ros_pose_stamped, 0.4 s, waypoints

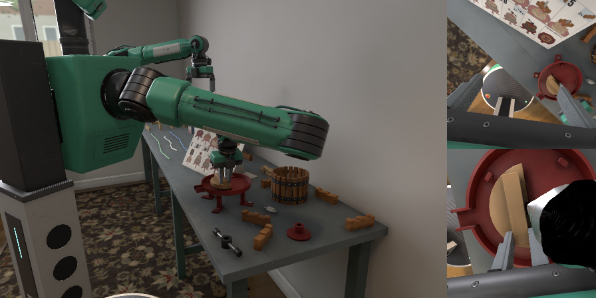R 413 -263 111, 15 20 -97, 81 -59 0, 21. L 577 -42 410, 0 0 -100, 0 -100 0, 110. Base. Camera -437 -819 512, 81 53 -27, 54 -84 -3
right_pose: {position: {x: 0.4125, y: -0.2632, z: 0.1110}, orientation: {x: -0.883, y: -0.452, z: -0.111, w: 0.055}}
right_gripper: {position: 0.0212}
left_pose: {position: {x: 0.5769, y: -0.0423, z: 0.4102}, orientation: {x: -1.000, y: -0.001, z: 0.001, w: 0.001}}
left_gripper: {position: 0.1100}
base: {forward: 0.0000, left: 0.0000, turn_left: 0.000}

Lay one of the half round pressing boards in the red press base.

right_pose: {position: {x: 0.4124, y: -0.2628, z: 0.1001}, orientation: {x: -0.883, y: -0.452, z: -0.112, w: 0.055}}
right_gripper: {position: 0.0003}
left_pose: {position: {x: 0.5767, y: -0.0422, z: 0.4103}, orientation: {x: -1.000, y: -0.001, z: 0.001, w: 0.001}}
base: {forward: -0.0002, left: 0.0000, turn_left: 0.000}
